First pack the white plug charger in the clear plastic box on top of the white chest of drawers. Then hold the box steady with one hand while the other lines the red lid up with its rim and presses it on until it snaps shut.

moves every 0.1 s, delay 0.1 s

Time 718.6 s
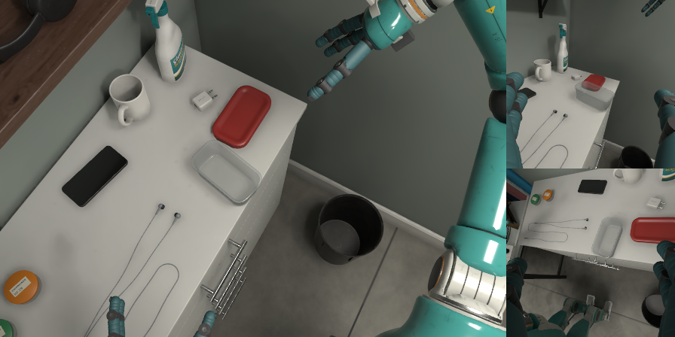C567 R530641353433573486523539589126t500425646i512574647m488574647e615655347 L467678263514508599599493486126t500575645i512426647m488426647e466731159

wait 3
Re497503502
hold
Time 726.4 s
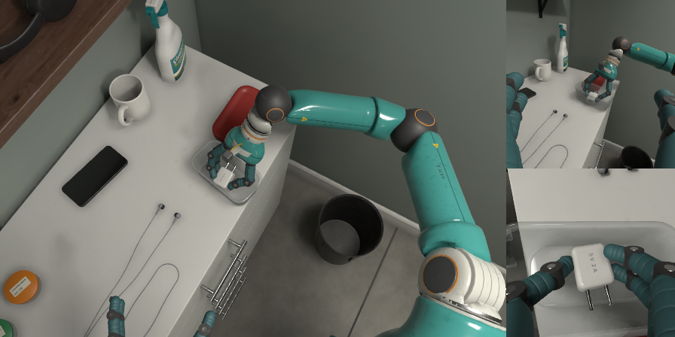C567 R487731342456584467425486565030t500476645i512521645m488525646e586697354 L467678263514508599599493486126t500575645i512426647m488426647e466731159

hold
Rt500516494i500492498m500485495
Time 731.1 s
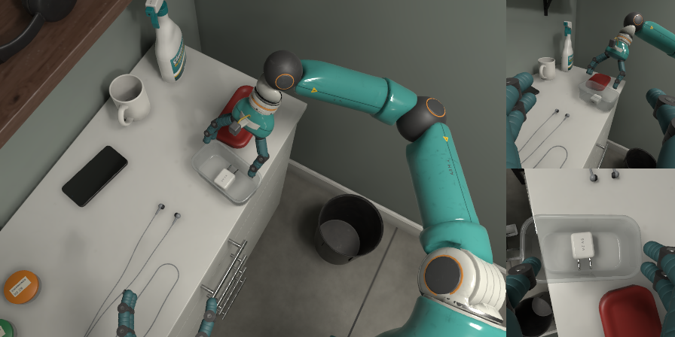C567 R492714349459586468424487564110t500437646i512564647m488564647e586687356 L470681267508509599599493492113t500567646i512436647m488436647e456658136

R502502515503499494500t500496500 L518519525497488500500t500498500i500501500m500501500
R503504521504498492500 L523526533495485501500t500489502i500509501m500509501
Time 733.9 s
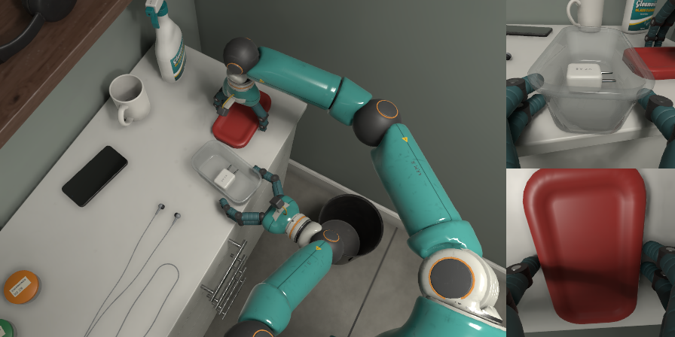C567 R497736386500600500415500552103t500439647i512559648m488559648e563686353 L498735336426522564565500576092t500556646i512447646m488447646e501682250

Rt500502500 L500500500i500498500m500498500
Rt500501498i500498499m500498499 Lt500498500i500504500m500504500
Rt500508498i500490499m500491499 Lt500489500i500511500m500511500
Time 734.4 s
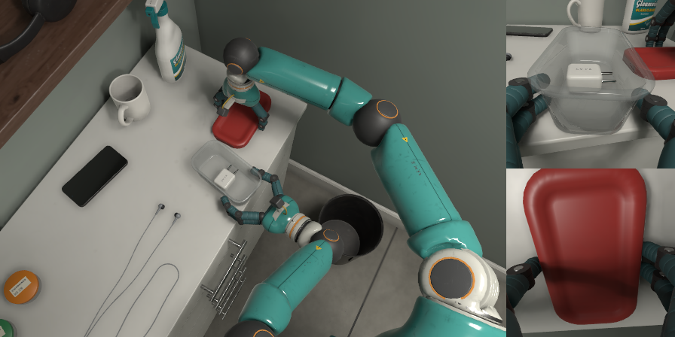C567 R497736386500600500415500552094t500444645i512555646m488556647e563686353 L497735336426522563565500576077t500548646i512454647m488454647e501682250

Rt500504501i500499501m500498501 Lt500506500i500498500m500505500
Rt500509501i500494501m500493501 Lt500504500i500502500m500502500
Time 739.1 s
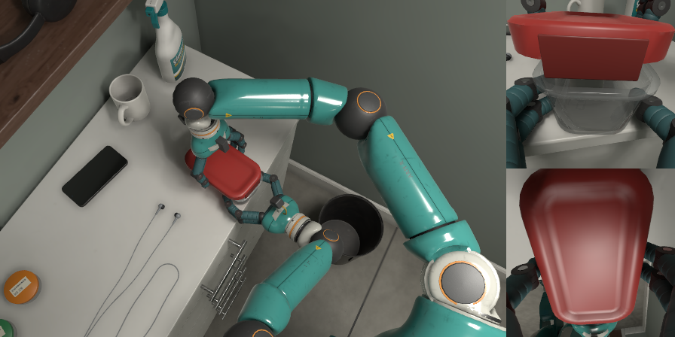C567 R486720345516598490562498578092t500445646i512554647m488554647e551670349 L497735336426522563565500576071t500547646i512458647m488460647e501682250

R502502503
R503501504
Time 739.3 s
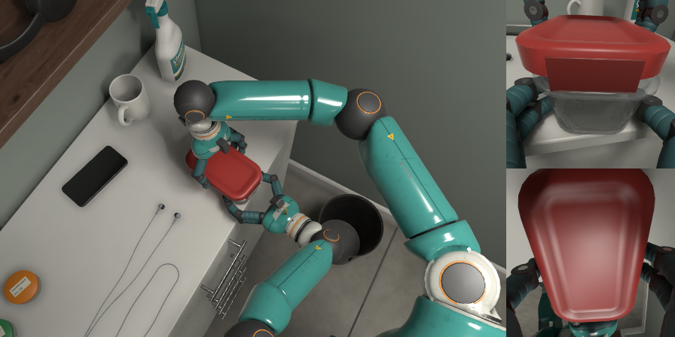C567 R486721345515598491563498578092t500445646i512554647m488554647e551671349 L498735336426522563565500576071t500547646i512458647m488460647e501682250

R503502503
R502503500
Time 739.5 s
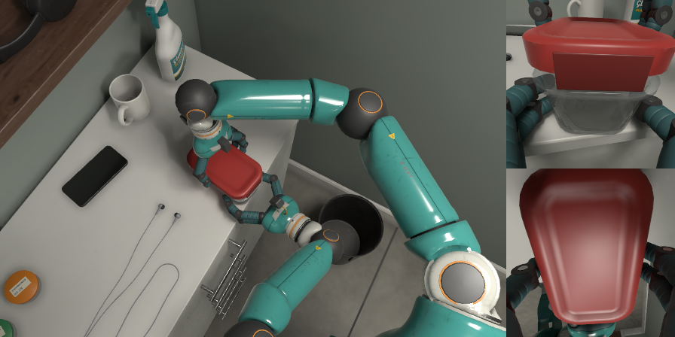C567 R487722346515598491563498578092t500445646i512554647m488554647e552671349 L497735336426522563565500576071t500547646i512458647m488460647e501682250

R501503497500500501500
R502504496502500503500
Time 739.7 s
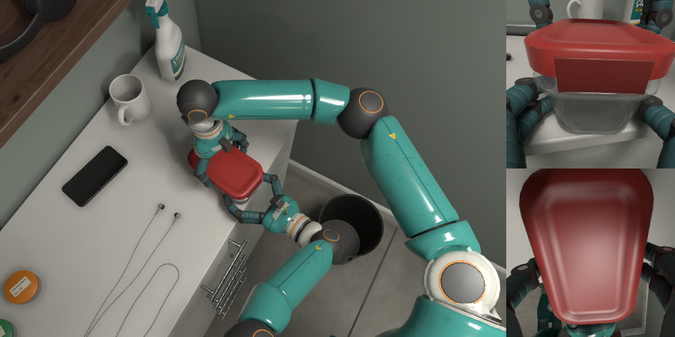C567 R487722346515598491563498578092t500445646i512554647m488554647e552671349 L498735336426522563565500576071t500547646i512458647m488460647e501682250

R503504496503500504500
R502504497504500505500
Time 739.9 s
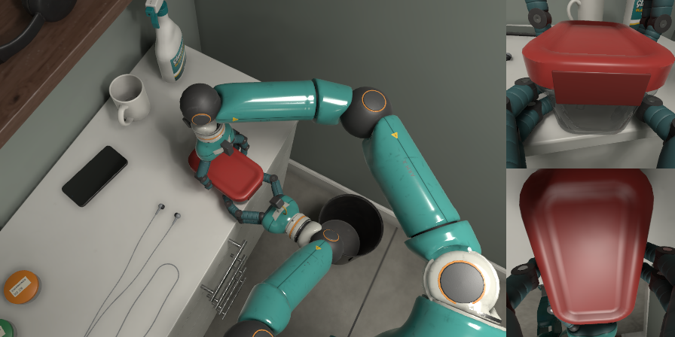C567 R488723345513599492563498578092t500445646i512554647m488554647e554671350 L497735336426522563565500576071t500547646i512458647m488460647e501682250

R500504499504500505500
hold
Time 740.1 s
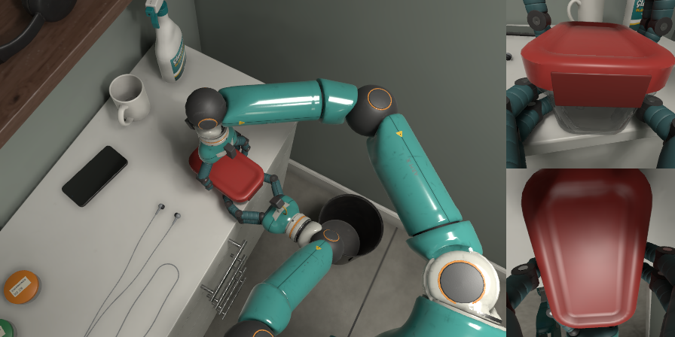C567 R488723345509600495563498578092t500446646i512554647m488554647e556671351 L498735336426522563565500576071t500547646i512458647m488460647e501682250

hold
R500503499501500500500
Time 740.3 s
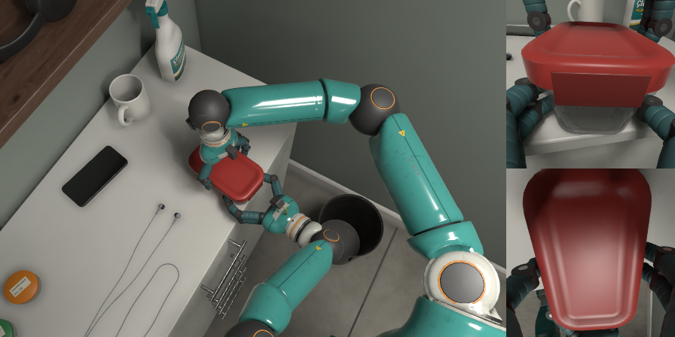C567 R488723345507600497563498578092t500446646i512554647m488554647e558671351 L497735336426522563565500576071t500547646i512458647m488460647e501682250

R501503498501500501500
R502503498501500501500
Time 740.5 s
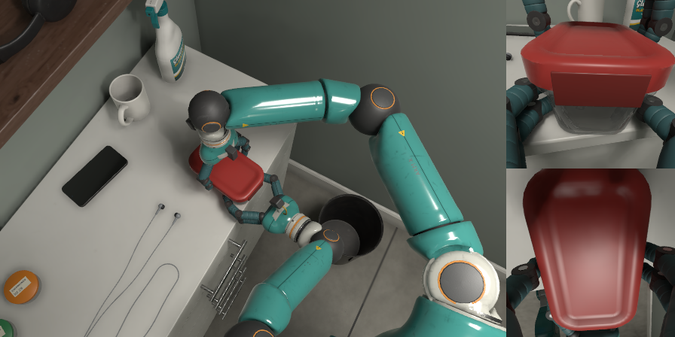C567 R488723345507600498563498578092t500446646i512554647m488554647e558671351 L498735336426522563565500576071t500547646i512458647m488460647e501682250

R503503498502500501500
R502504498502500502500
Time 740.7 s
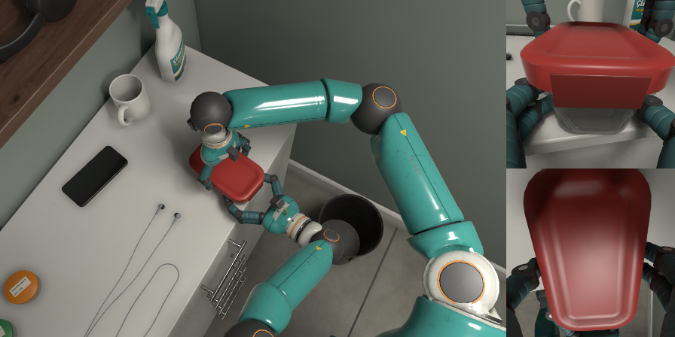C567 R488723344506600498563497578092t500446646i512554647m488554647e558671352 L498735336426522563565500576071t500547646i512458647m488460647e501682250

R501503499502500503500
R500501500502499503500
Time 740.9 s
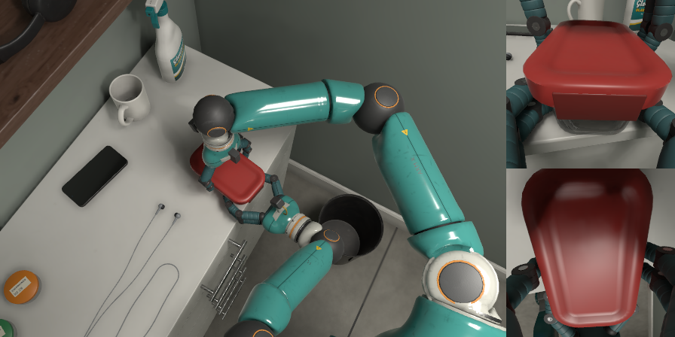C567 R488724344504600500563497577092t500446646i512554647m488554647e560671352 L498735336426522563565500576071t500547646i512458647m488460647e501682250

R499501500502500503500
hold
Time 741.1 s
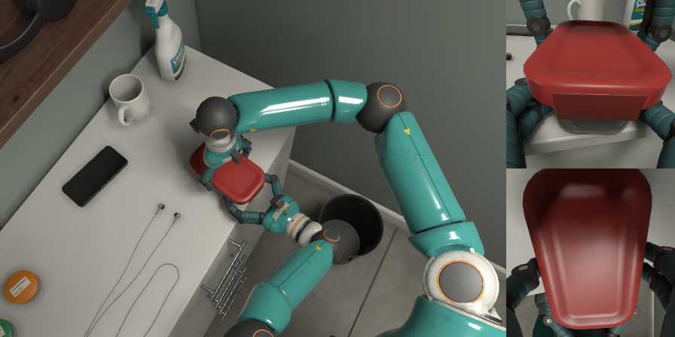C567 R488724344502600501563498578092t500446646i512554647m488554647e561671352 L498735336426522563565500576071t500547646i512458647m488460647e501682250

hold
R499504500
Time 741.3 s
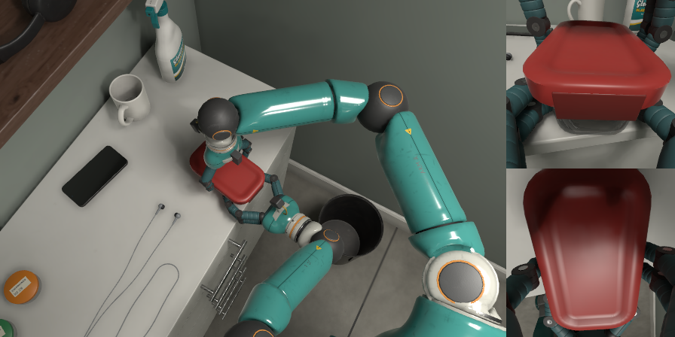C567 R488724344501600502563498577092t500446646i512554647m488554647e561671353 L498735336426522563565500576071t500547646i512458647m488460647e501682250

R499507500
R500510500
R500512501
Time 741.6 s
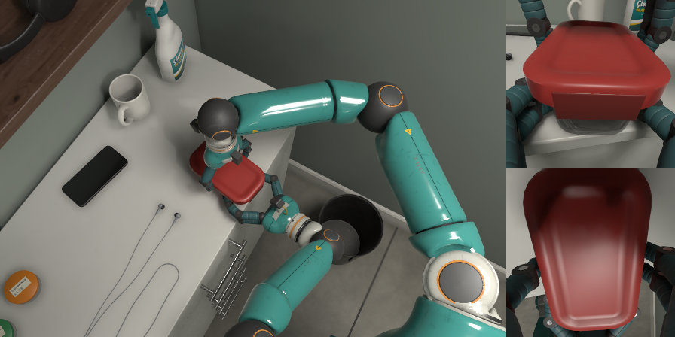C567 R488724344501600502563498577092t500446646i512555647m488555647e561671353 L498735336426522563565500576071t500547646i512458647m488460647e501682250

R500514501
R500514501
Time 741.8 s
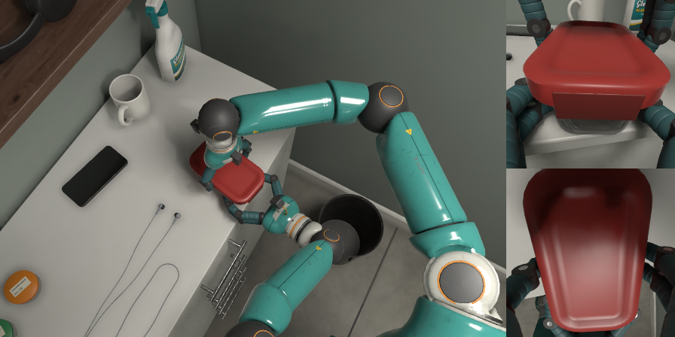C567 R488725344500600502563498577092t500446645i512555647m488555646e561671353 L498735336426522563565500576071t500547646i512458647m488460647e501682250

R500514501
hold
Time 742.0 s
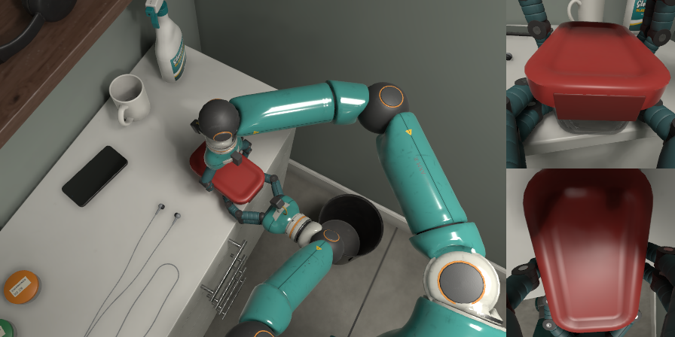C567 R488725344500600502563498577092t500447645i512555646m488555646e561671353 L498735336426522563565500576071t500547646i512458647m488460647e501683250

R500509501
R500505501
R500504501
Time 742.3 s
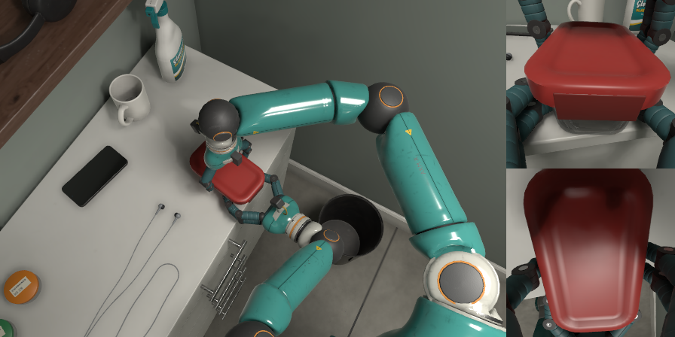C567 R488725344501600502563498578092t500447645i512555646m488555646e561671353 L498735336426522563565500576071t500547646i512458647m488460647e501683250

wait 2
R500500500
R500497500
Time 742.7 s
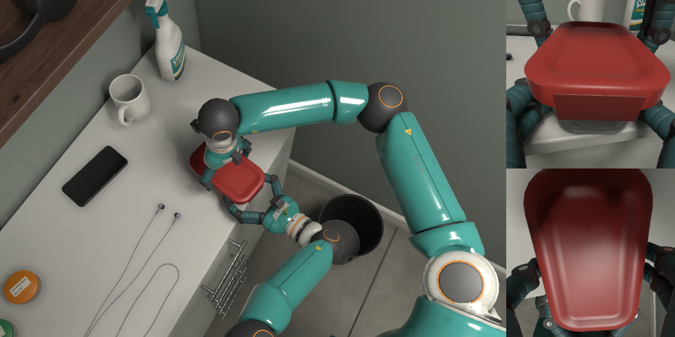C567 R488725344501600502563498578092t500447645i512555646m488555646e561671353 L498735336426522563565500576071t500547646i512458647m488460647e501682250

R500496500
hold
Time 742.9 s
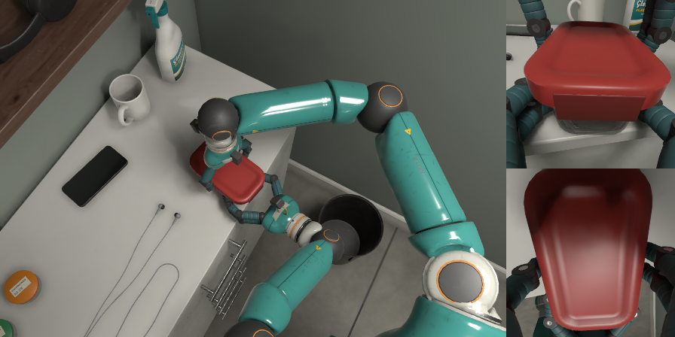C567 R488724344501600502563498577092t500447645i512555646m488555646e561671353 L498735336426522563565500576071t500547646i512458647m488460647e501682250

hold
hold
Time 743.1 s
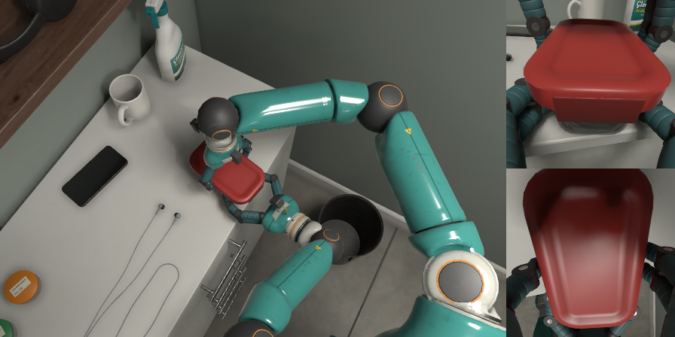C567 R488724344501600502563498577092t500446645i512555646m488555647e561671353 L497735336426522563565500576071t500547646i512458647m488460647e501682250

R499501501t500520499i500483500m500483500 Lt500490500i500508499m500508499
R499502500t500507501i500494501m500494501 Lt500497500i500503500m500503500
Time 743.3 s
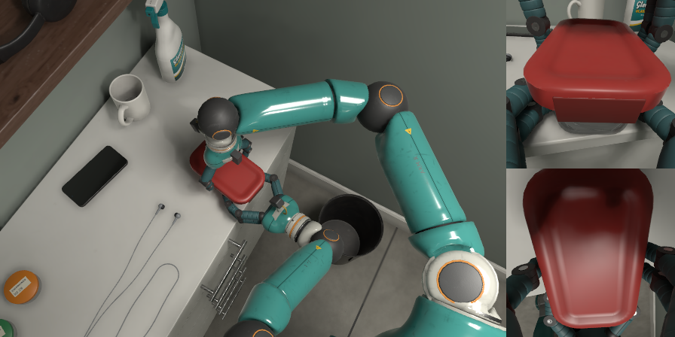C567 R488724344501600502563498577092t500446645i512555646m488555647e561671353 L497735336426522563565500576071t500547646i512458647m488460647e501682250

R500501500t500499500i500501500m500501500 L501501499t500501500i500499500m500499500
R500497500t500498500i500502500m500502500 L503500498t500502500i500498500m500498500
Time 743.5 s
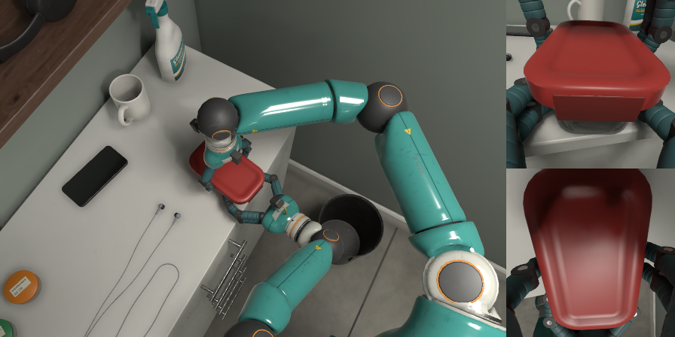C567 R488724344501600502563498577093t500445645i512556647m488556647e561671353 L497735336426522563565500576072t500548646i512457647m488459647e501682250

R499483501499500501500t500497500i500503500m500503500 L512499490t500503500i500497500m500497500
R498468502t500497500i500504500m500504500 L523497481t500504500i500496500m500496500
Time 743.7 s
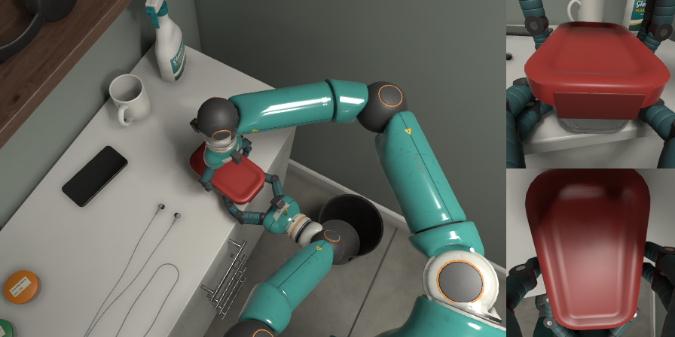C567 R488723344501600502563498578097t500444645i512557647m488557646e561671353 L498735336426522563565500576075t500550646i512456647m488458647e501682250

R495458506499500501500t500489500i500510500m500510500 L529489475498500498500t500511500i500487500m500485500
R490455509t500491500i500507500m500507500 L530481474496500495500t500515500i500482500m500480500
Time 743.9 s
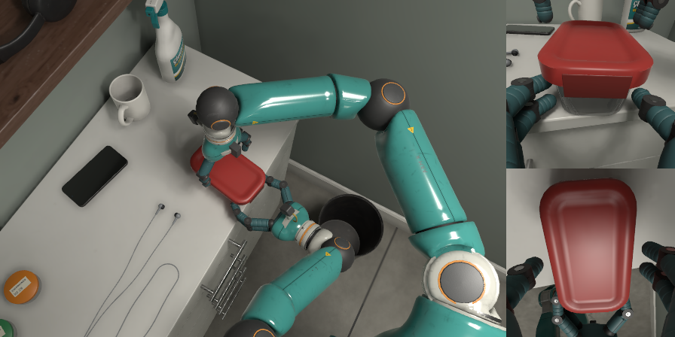C567 R487715345500600501563499577101t500441646i512560647m488560647e561668352 L504734331426523564565500576081t500552646i512453647m488455647e501681250

R488462511 L526471478493500492500t500510500
R489474509 L521466483490500489500m500492499e495460497
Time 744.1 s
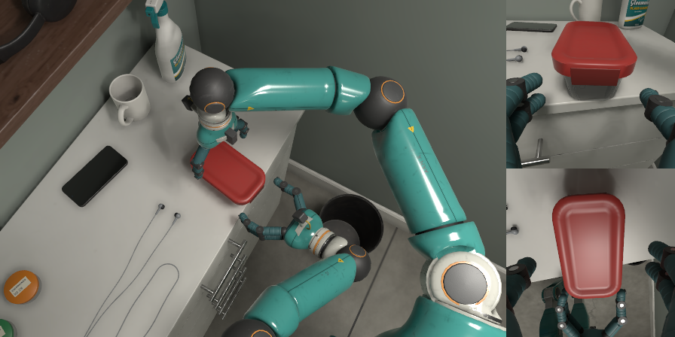C567 R485705347499600500563500578115t500434645i512565647m488565647e559665351 L511729325428529563566500576104t500562646i512441647m488441647e501677250

R494487506 L514469488491500490500e499457497
L510477492494500492500e502465497
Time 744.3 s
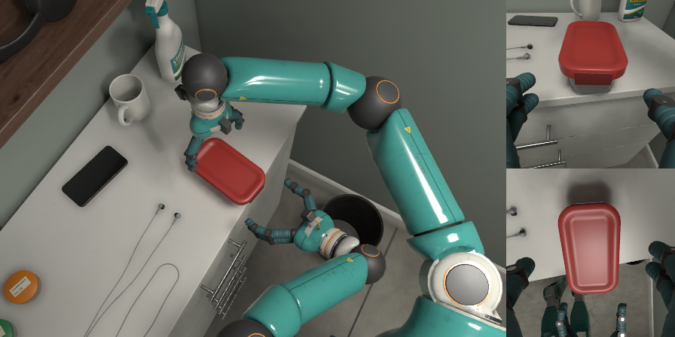C567 R483700349499600500563500578115t500433645i512565647m488566647e555662350 L515721322431539560566500575109t500564646i512437647m488437647e499670249

L506489495496499496500e501483498
Le501494499
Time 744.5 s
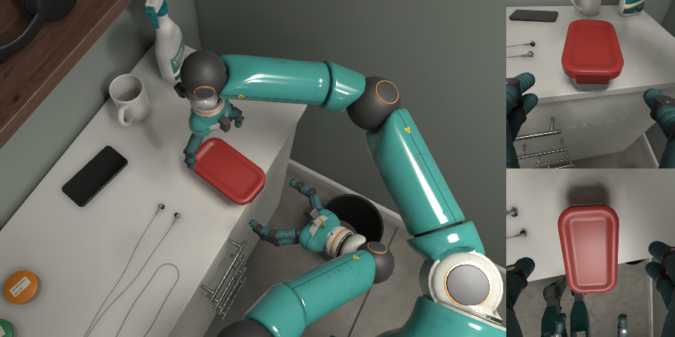C567 R483700349500600501563500578115t500433645i512565647m488566647e555662349 L516718320432544559566500576110t500564646i512437647m488437647e499662248

hold
hold
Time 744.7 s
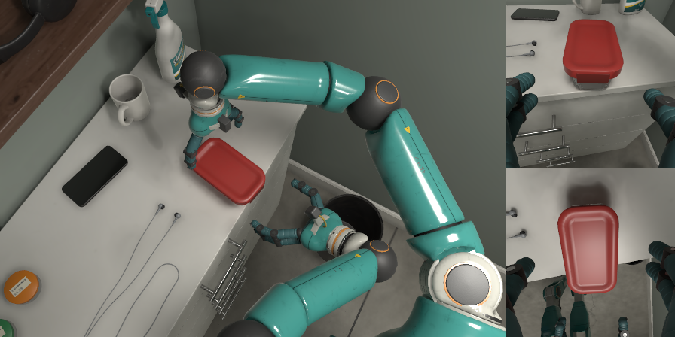C567 R483700350500600501563500578115t500433645i512565647m488566647e555662349 L517717320432545558565500576110t500564646i512437647m488437647e500661248

hold
hold
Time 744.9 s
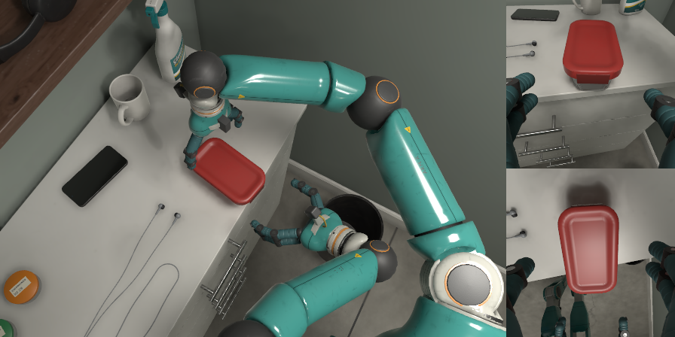C567 R483700349500600501563500578115t500433645i512565647m488566647e555662349 L517717320432545558565500576110t500564646i512437647m488437647e500660248

hold
hold
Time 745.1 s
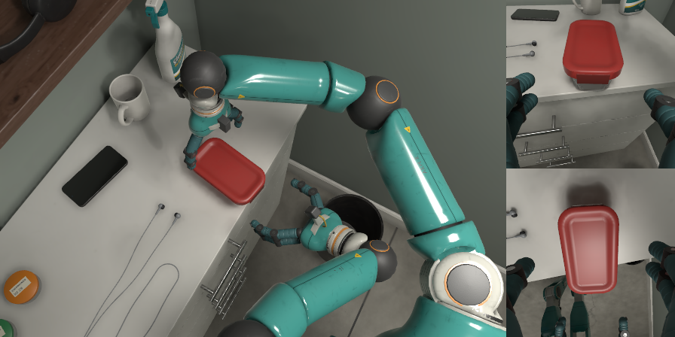C567 R483700350500600501563500578115t500433645i512565647m488566647e555662349 L517717320432545558565500576110t500564646i512437647m488437647e500660248

hold
hold
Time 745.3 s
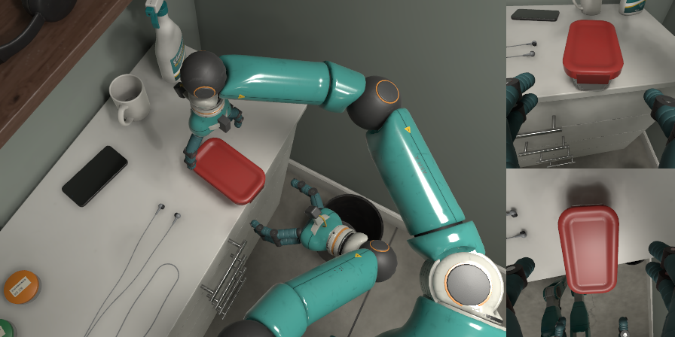C567 R483700349500600501563500578115t500433645i512565647m488566647e555662349 L517717320432545558565500576110t500564646i512437647m488437647e500660248

hold
hold
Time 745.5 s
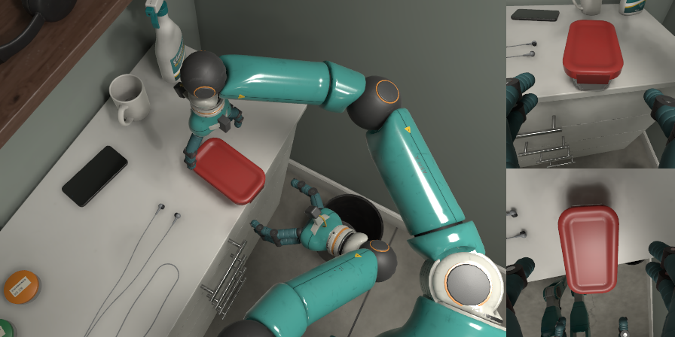C567 R483700350500600501563500578115t500433645i512565647m488566647e555662349 L517717320432545558565500576110t500564646i512437647m488437647e500660248

hold
hold
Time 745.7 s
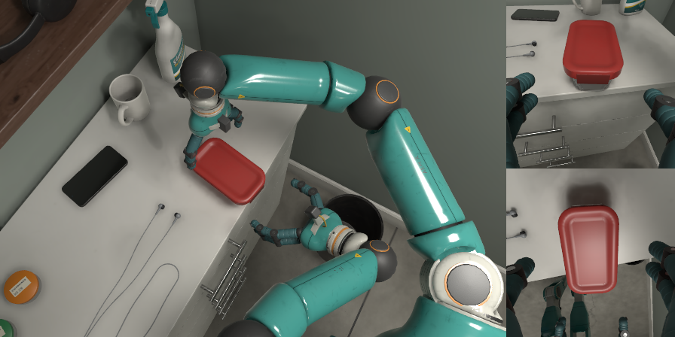C567 R483700350500600501563500578115t500433645i512565647m488566647e555662349 L517717320432545558565500576110t500564646i512437647m488437647e500660248

done
